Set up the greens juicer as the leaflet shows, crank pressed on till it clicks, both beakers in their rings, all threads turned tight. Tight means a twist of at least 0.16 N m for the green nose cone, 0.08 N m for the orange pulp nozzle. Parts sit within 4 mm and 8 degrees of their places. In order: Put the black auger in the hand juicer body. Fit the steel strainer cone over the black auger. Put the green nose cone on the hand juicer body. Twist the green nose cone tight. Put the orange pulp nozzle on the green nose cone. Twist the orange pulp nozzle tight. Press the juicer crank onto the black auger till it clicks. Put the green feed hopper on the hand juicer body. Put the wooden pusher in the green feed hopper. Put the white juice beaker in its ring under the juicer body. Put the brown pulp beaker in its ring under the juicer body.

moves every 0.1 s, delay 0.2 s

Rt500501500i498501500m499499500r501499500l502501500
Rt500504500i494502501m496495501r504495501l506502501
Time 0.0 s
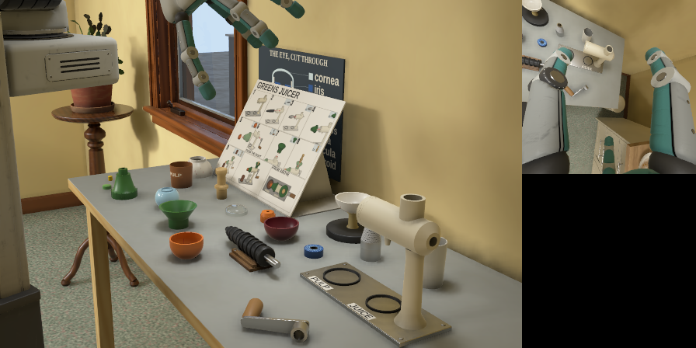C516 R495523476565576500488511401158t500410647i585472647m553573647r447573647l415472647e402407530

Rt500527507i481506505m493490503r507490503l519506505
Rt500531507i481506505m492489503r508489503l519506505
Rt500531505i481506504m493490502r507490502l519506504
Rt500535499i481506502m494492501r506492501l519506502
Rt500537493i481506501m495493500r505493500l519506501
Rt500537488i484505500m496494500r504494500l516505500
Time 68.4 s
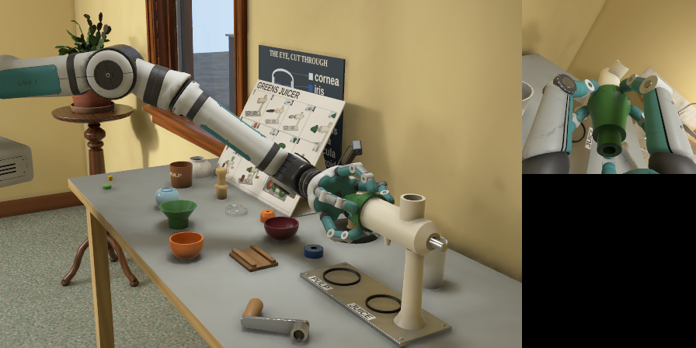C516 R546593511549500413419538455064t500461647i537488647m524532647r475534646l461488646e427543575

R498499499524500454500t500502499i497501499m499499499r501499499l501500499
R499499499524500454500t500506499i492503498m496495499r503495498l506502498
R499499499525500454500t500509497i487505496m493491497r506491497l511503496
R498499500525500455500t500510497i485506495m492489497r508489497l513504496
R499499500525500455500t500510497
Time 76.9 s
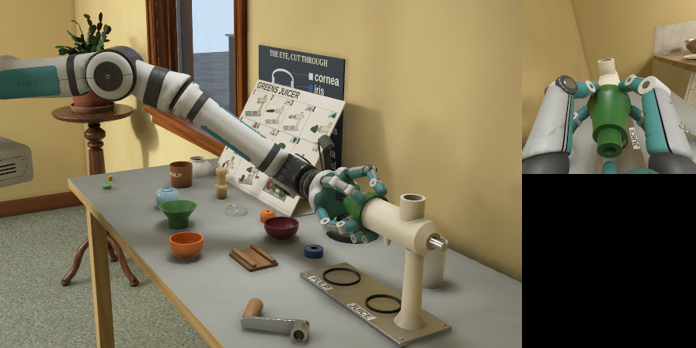C516 R546593510549500413459588477061t500463647i535487647m523532646r478532646l464489646e427544575

R498500501519500465500i488511495m488493496r502487497l512498497
R499499501509500483500i490517495m487496497r499485497l514491497
Ri491518495m485498497r495484497l515491496
Rm484499497r495482496
Ri491514496m486498497r497483496l514497496
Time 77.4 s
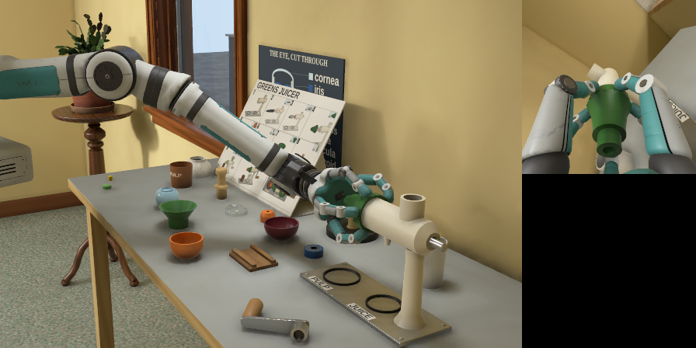C516 R546593510549500413529594516061t500463646i533482646m527527646r484536646l463493646e427544575

Rt500504499i495505499m494498499r502494499l506499499
R499500501502500497500t500499500i500499500m500499500r503501500l499502500
Rm500500499r503502500l499501500
Rt500499500i501500500m499501500r502502500l499501500
Rt500499500m499501500r502503500l499500500
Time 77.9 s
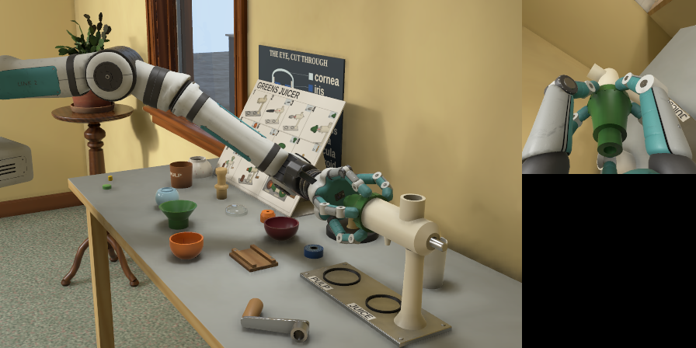C516 R546593510549500413530594516062t500462647i534482647m529527646r479533647l463490646e427544575

Rt500499500i501501500m500502500r502504500l498500500
Rt500495500i506501500m502506500r498505500l494498500
R499498500t500492499i510501499m501509500r493504500l493497500
Ri510503499m500508501r492501500l495496500
Rt500497500i506503500m498504501
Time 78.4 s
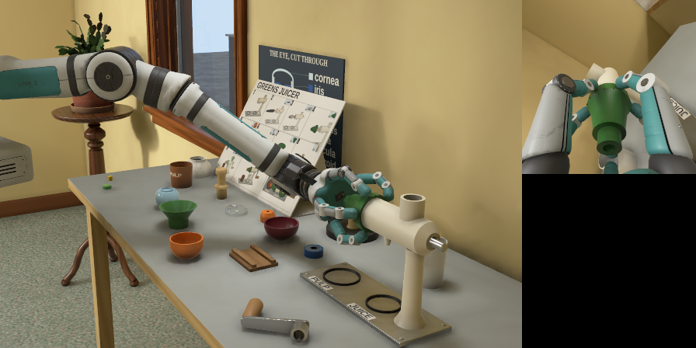C516 R546593511549500413531593518068t500459647i536481647m529530646r482538647l460490647e427544575

Ri502503500r496499500
Rm498501500
hold
hold
R492499512
R485499524
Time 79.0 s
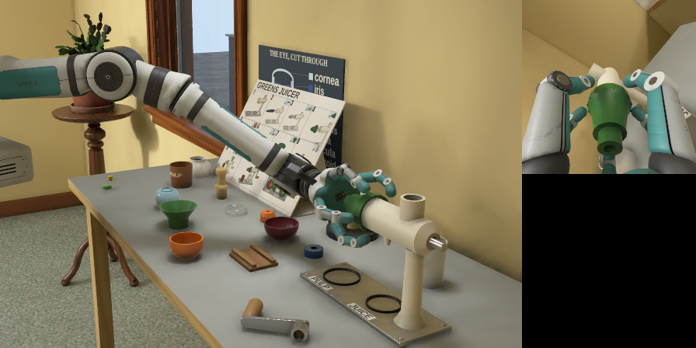C516 R546593510549500413531593518078t500453647i545485646m528538647r473538647l455486647e427544575

R480498535
R478498539501499501500
R481499537503498505500
R485500533506496509500
R487501532508494512500
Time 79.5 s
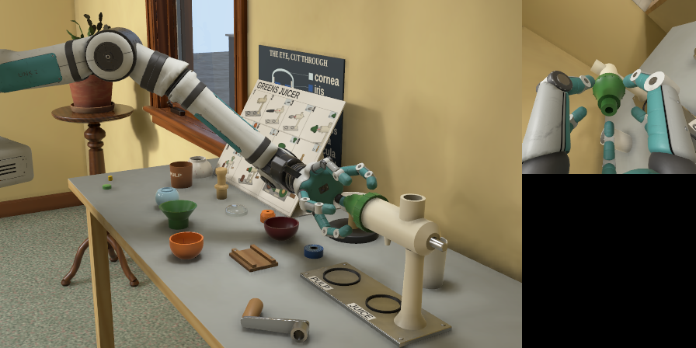C516 R539593524550501413530593518078t500453647i545485646m527538647r473538647l455486647e425533581

R487501532509493513500
R487501532509493514500
R488500532509493514500
R487500532510493514500
R486501532510493514500
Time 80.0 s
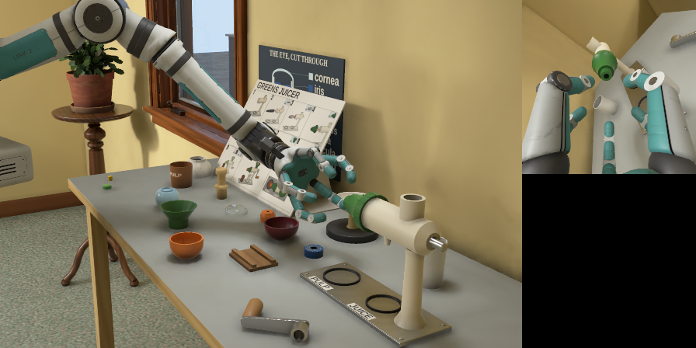C516 R532595542556523421507594533078t500453647i545485646m527538647r473538647l455486647e418515588

R486501533510493514500
R486501532509493514500
R486501532509493514500
R486502532510493514500
R486502531510492514500
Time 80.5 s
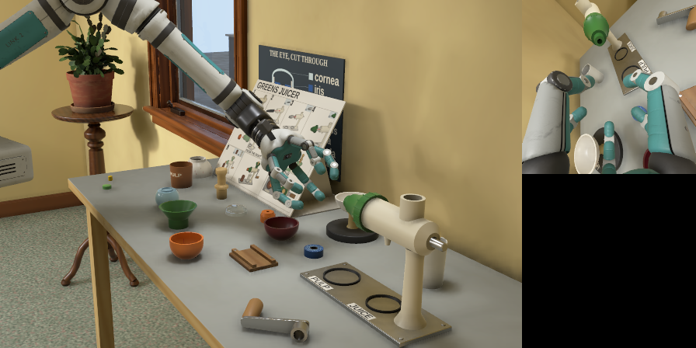C516 R525597560556551435478585547078t500453647i545485646m527538647r473538647l455486647e409503592

R486503530510492514500
R486503527509493513500
R488503523508494512500
R491503517507495510500
R493503513505496507500
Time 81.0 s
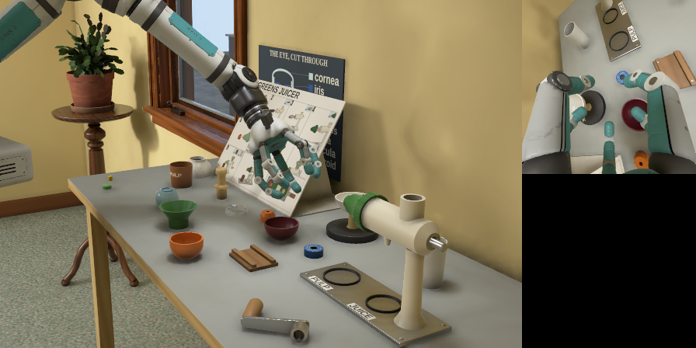C516 R517600577548574453451568555078t500453647i545485646m527538647r473538647l455486647e404496594

R492503513505496507500
R491504516507495509500
R490506519508494511500
R489509520509493513500
R489510521510492514500
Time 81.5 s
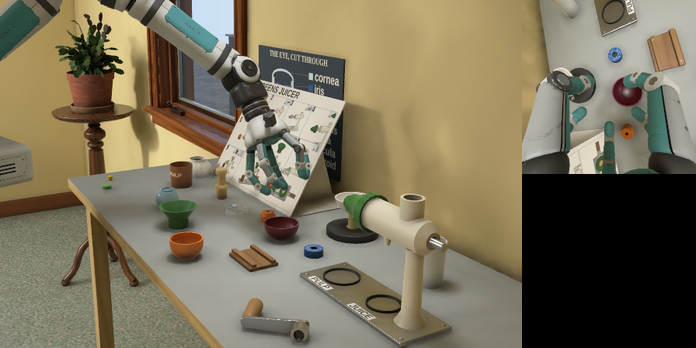C516 R513603586539586465436552556078t500453647i545485646m527538647r473538647l455486647e403495594

R490511519510492514500
R490512518510492513500
R491512517510492513500
R492512515509492513500
R493512512508493512500
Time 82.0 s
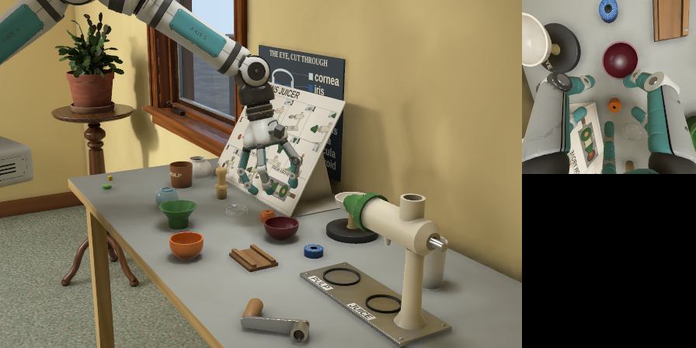C516 R507609597519597485418524552078t500453647i545485646m527538647r473538647l455486647e406499594

R494510509507495509500
R496506507505496506500
R497502504503498503500
hold
hold
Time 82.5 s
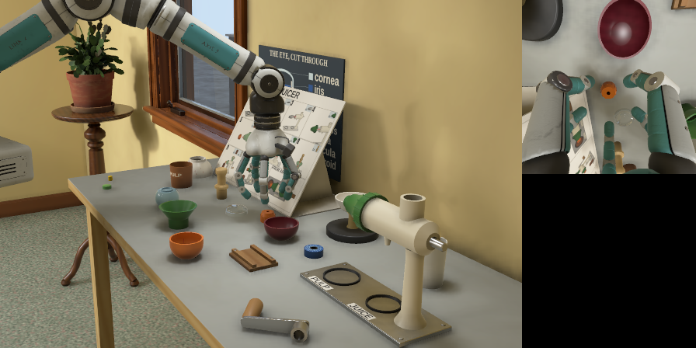C516 R503615604501600499410501544078t500453647i545485646m527538647r473538647l455486647e412507593

hold
R499508499t500502500i499501500m499498500r501498500l502500500
R499518499t500506500i495502500m497496500r503495500l505501500
R499524500t500509500i492503500m495493500r505493500l508502500
R500523500t500510500i490503500m494491500r506491500l510503500
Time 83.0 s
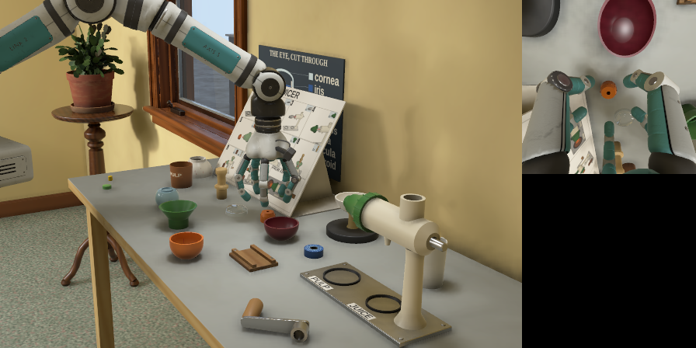C516 R503618604500600500410500544077t500454647i545485646m527537647r473538647l456486647e413508593

R499520500t500511500i489503500m493491500r507491500l511504500
R499515500t500505500i490503500m497496500r503496500l506502500
R498508500t500505500i495502500m497496500r503496500l505502500
Rt500501500m499499500r501499500l501500500
Rt500508497i491503496m493490496r507490496l511504496
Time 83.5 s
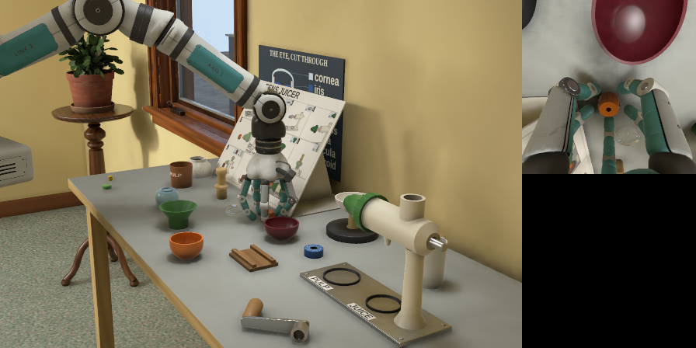C516 R503629604500600500410500544051t500467647i531490647m520528647r480528647l468490647e416513594

Rt500502500i499500500m499499500r501499500l501501500
R499499500t500502499i498501499m499498499r501498499l502501499
Rt500498502i503499502m502502502r498502502l498499502
Rt500502501i498501501m499498501r501498501l502500501
Rt500503501l503501501
Rt500505500i496501500m497496500r503496500l504501500
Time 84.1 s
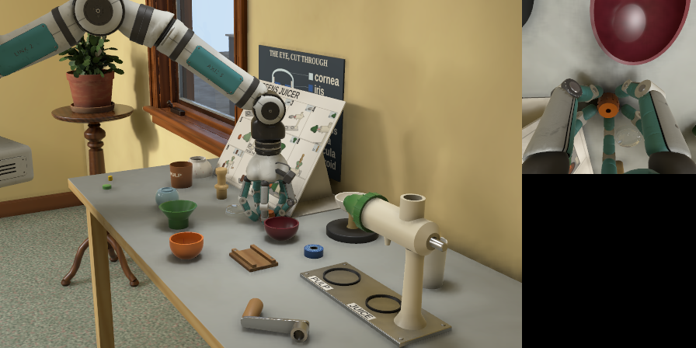C516 R503629604500600500410500544042t500471646i527491645m517523646r483523646l472491646e417514594

Rt500506500i496501500m497496500r503496500l505502500
Rt500506500i496501500m497496500r503496500l505502500
Rt500506500i496501500m497496500r503496500l505502500
Rt500500499i496501500m500499500r500499500l501500500
Ri495502500m500500499
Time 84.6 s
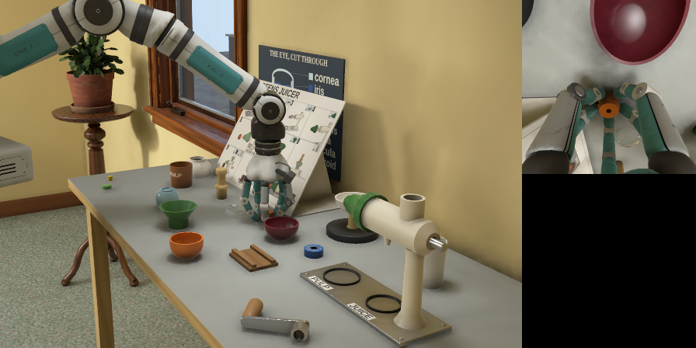C516 R503629604500600500410500544033t500476647i524492646m514520647r485520647l477492647e417514594

Rt500505498i498501499m497496498r503496498l504501498
Rt500510497i493502496m494492496r507491495l511503495
Rt500513495i489504493m491488493r510487492l516505492
Rt500510496i490503495m492490495r508488494l513504494
R499497500
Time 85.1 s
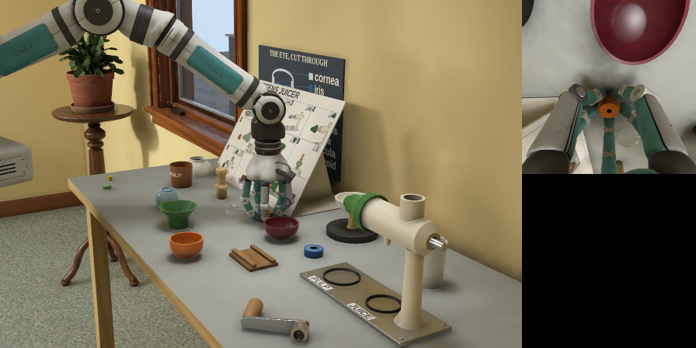C516 R503629604500600500410500544030t500479647i521493646m514519647r486519647l479493647e417514594

R499487500
R499477500
R499474500
R499478500
R499486500
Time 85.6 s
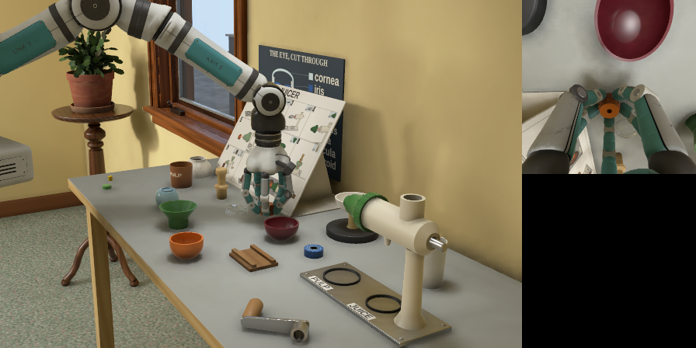C516 R503623604500600500410500544029t500479647i520493646m514518647r487519647l479494647e415511593

hold
hold
R500495496496497500500
R502490492492493499500
R504487489489490497500
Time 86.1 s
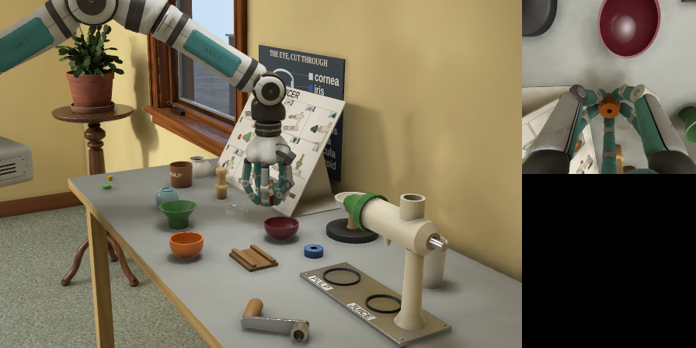C516 R503619604500600499410500543029t500479647i520493646m514518647r487519647l479494647e414509593

R504485486487489497500
R505485483486488498500m491491494
R506486481485488499500
R506486481485488499500
R506487480485487500500
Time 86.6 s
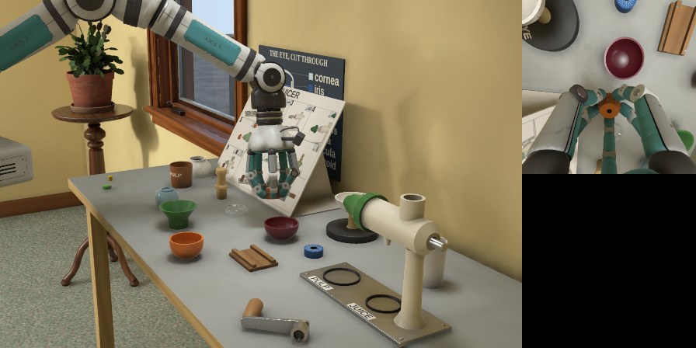C516 R506613597505598480404510526029t500479647i520493646m514518647r487519647l479494647e412507595

R507488479485487501500
R507488478485488501500t500510495i490503495m491490494r508488493l513503494
R507489478485488501500
R507490477484488502500
R508490476484489502500m490490493r509488492
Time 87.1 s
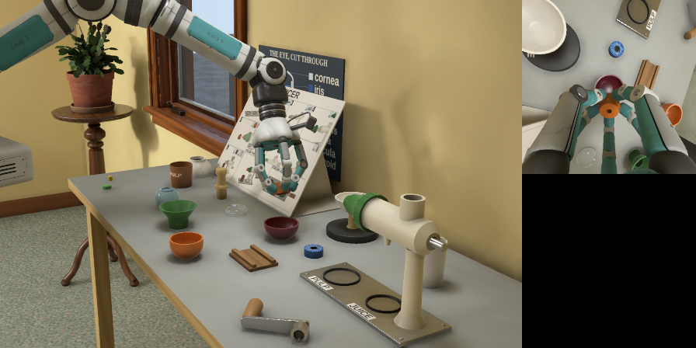C516 R511605584514588454401514496029t500479647i520493646m513518647r486519647l479494647e412507597

R508491476485489502500t500512495i488504494m489489493r510486492l515504493
R507491476485489503500t500512494i487504493m489488492r510486491l516505492
R507492475484489504500t500513494r511485491
R508492475484489504500m489487492
R509493475484489503500i487504493
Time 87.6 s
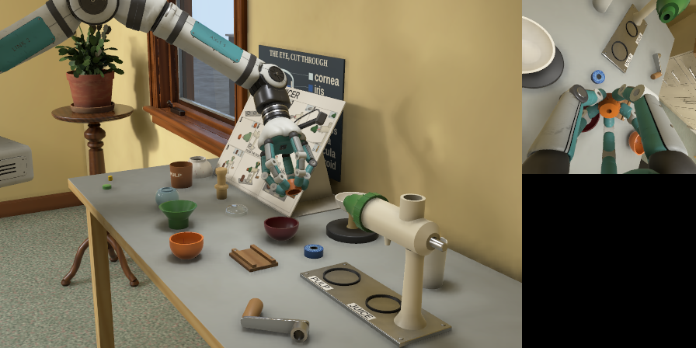C516 R517600571522573435404504473029t500479647i520494646m513518647r486519647l479494647e413508597

R508494475484490503500
R508494475484491504500
R509494475483491504500
R509495475483491504500
R508496475483491504500
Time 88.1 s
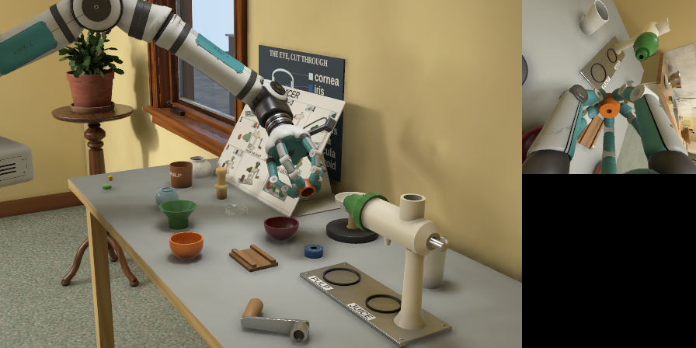C516 R523597557531553421411487456028t500479647i520494646m513518647r486519647l479494647e415512595

R508495475483492504500
R508496476482493504500
R509496476482493504500
R509498477482493503500
R508497476482494503500
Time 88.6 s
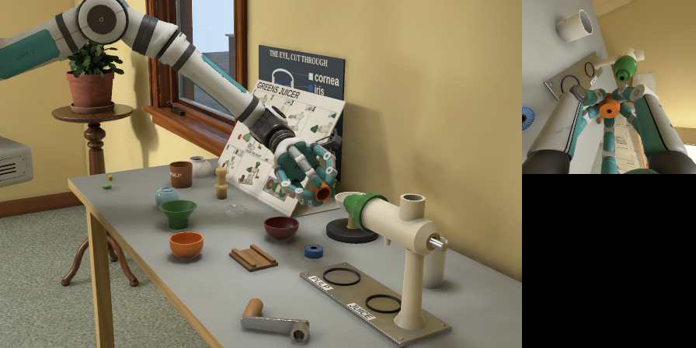C516 R529594543540528413420464451028t500479647i520494646m513518647r486519647l479494647e419518591

R508498479483495503500
R508498480484496502500
R508499481488497501500
R507498483493498501500m488488492
R503498490
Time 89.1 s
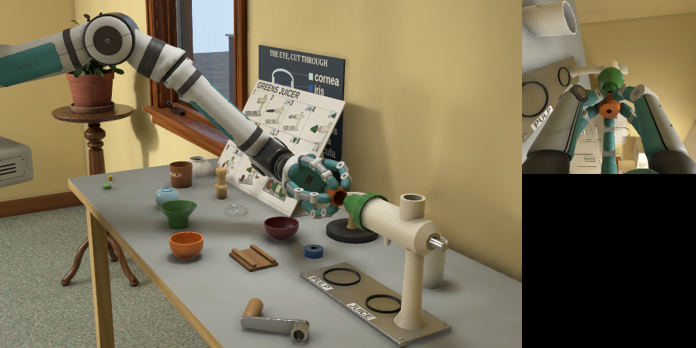C516 R534593532548503412427446458028t500479647i520494646m513518647r486519647l479494647e423528586

hold
hold
hold
hold
R501499496
R503500492
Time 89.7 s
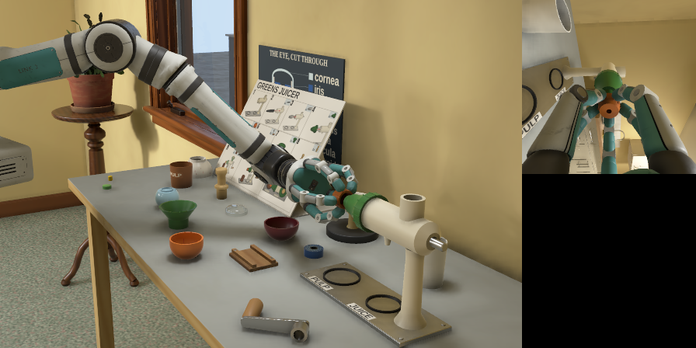C516 R536593528549500413428444459028t500479647i520494646m513518647r486519647l479494647e424531583

R504500491
R503499491
R501498495
hold
hold
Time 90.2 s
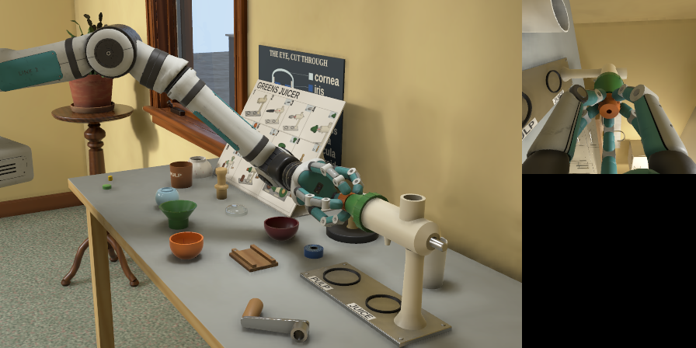C516 R538593525549500413428444459028t500479647i520494646m513518647r486519647l479494647e425533582

R499498498510500480500
R499498498520500461500
R499498498524500454500
R499499498525499454500
R499499497525499453500
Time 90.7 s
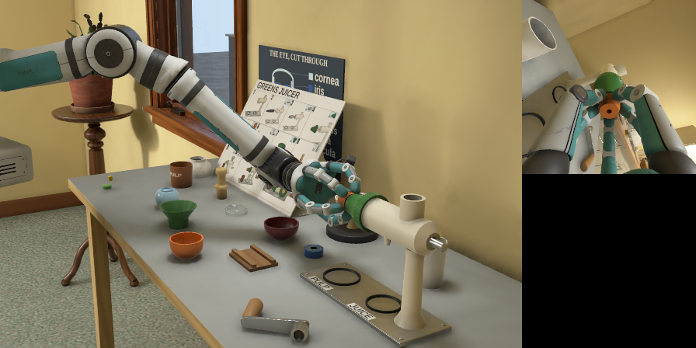C516 R538593525549500413414481452028t500479647i520494646m513518647r486519647l479494647e425533582

R500499497525500453500
R500499497525500454500
R500499498526500454500
R500500498526500453500
R500500498525500453500
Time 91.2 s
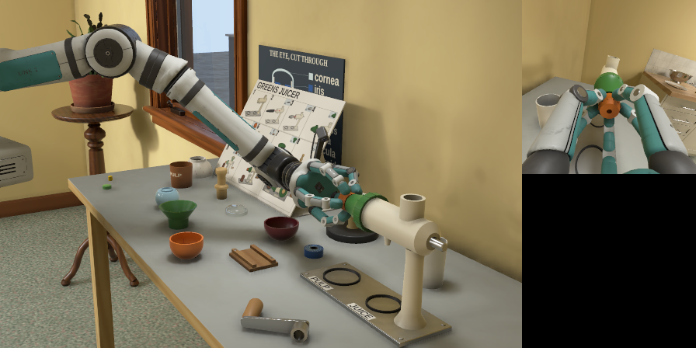C516 R538593525549500413438571465028t500479647i520493646m513518647r487519647l479494647e425533582

R500500498525500453500t499512494i487503493r511486491l517504491
R500500498525500454500
R501500498525500454500
R501499498525500453500
R501499498525499453500
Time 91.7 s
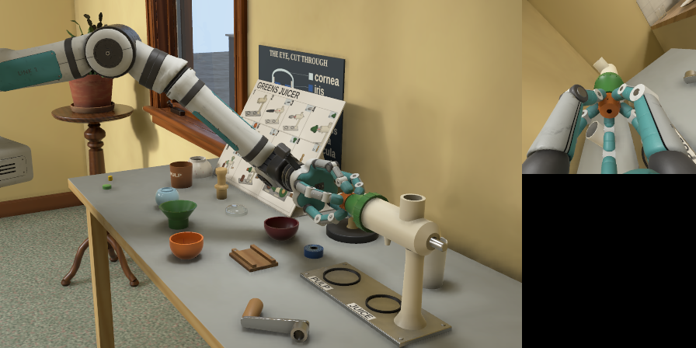C516 R538593524549500413517598509028t500479647i520493646m514518647r487519647l479494647e425533582

R501499498525499453500
R501499498526499454500t499513494m486490492
R501499498526499454500
R501499498525500453500
R501499498525500453500
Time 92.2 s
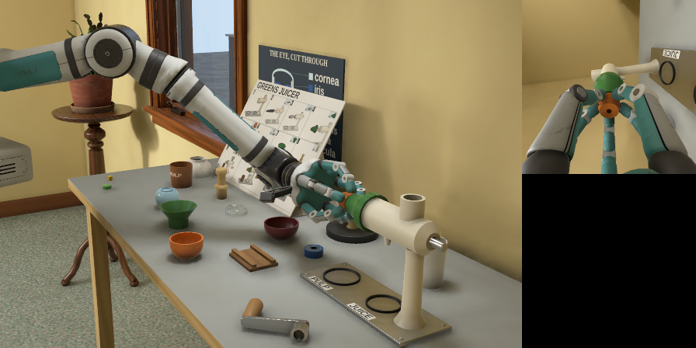C516 R538593524549500413580539545028t500479647i520492646m514518647r487519647l479494647e425533581

R501498498525499453500t499513494i488505494l517504492
R501498498525499454500
R501498498526499454500
R501498498526499453500
R501498498525500453500
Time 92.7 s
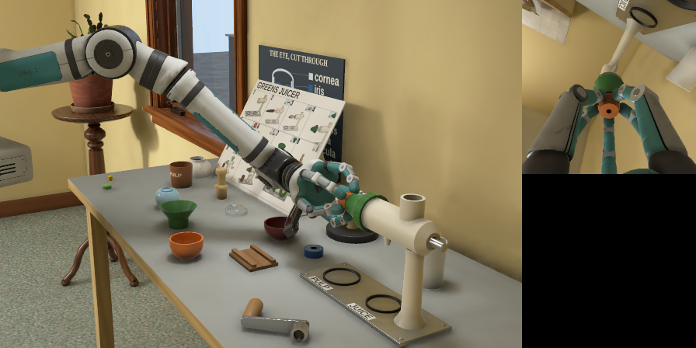C516 R538594524549500413573446541028t500479647i520493646m513518647r486518647l479493647e425534581

R501498498525500453500
R500497498525499453500
R500497498525499453500
R500497498525500453500
R500498498523500456500
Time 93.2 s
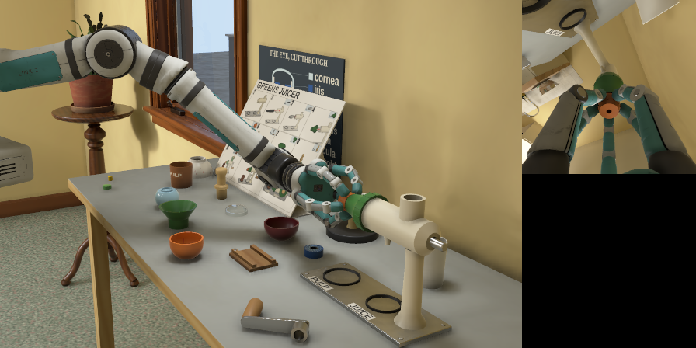C516 R538594524549500413502400501028t500479647i520494646m513518647r486518647l479493647e425534581

R500498498515499472500
hold
R500498498501500498500
hold
Rt499513494i487503494m488488492r512487492l517505491
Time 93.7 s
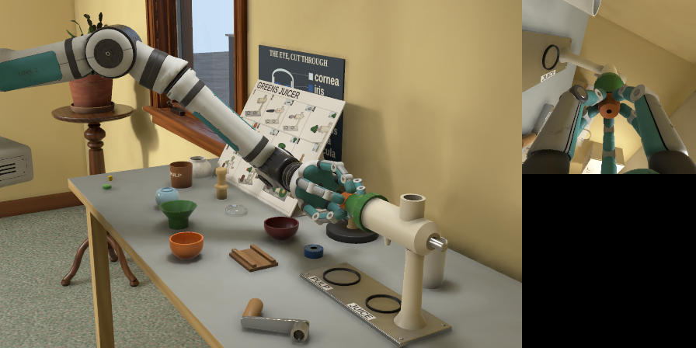C516 R539594524549500413455415474028t500479647i520494646m513519647r486518647l479493647e425533581

Rt499510495i490502495m491491494r509490494l513504493
Rt500503498i497501498m497497498r503497498l505501498
Rt500499500i501500500m500501500r500500499l500499500
Rr499500500l500499500
R499498497499500501500t500499500i501500500m500501500l499500500
R499498498t500499500m500501500r500501500l499500500
R499498499499500501500t500497500i503499500m502502500r499502500l497499500
R499498499497500505500t500492499i507497500m504505499r497506499l494498499
R498498500494500512500i508497500
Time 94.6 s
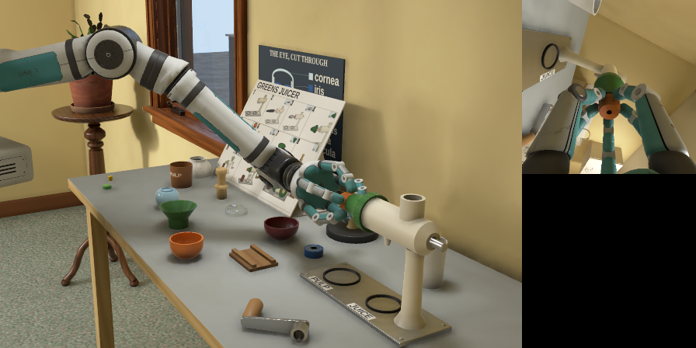C516 R539594524549500413455414475033t500477647i522493646m514520647r485520647l477493647e425534581

R498498501487500525500t500496500i505498501m502502500r498503500l497499500
R499498501479500538500i501499500r500500501
R499499500476500544500t500501500i499500500r501499500
R499499500476500545500i499500500
R498498500476500546500
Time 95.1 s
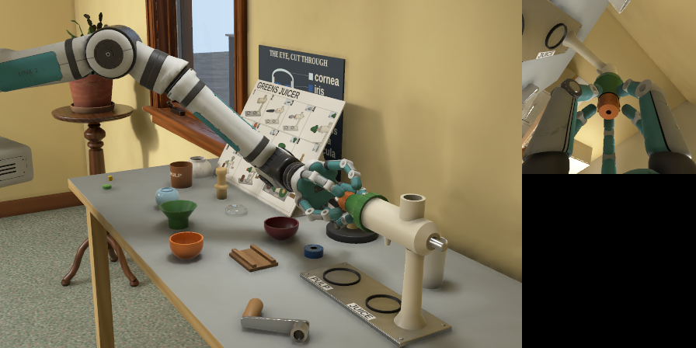C516 R539593524549500413489401494045t500470647i529491646m517524647r482525647l472491647e425534581

R498498500475500546500
R498498500475500545500
R499499500475500545500
R499499500475500545500
R499499500475501546500
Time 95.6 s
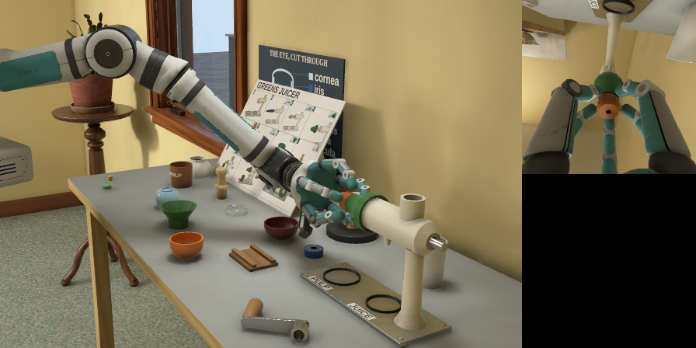C516 R539593524549500413565434537043t500471647i528491646m517524647r483524646l472491647e425533581

R498498500475501546500
R498498500476500545500
R498498500476500545500
R499499500475500545500
R499499500475500546500
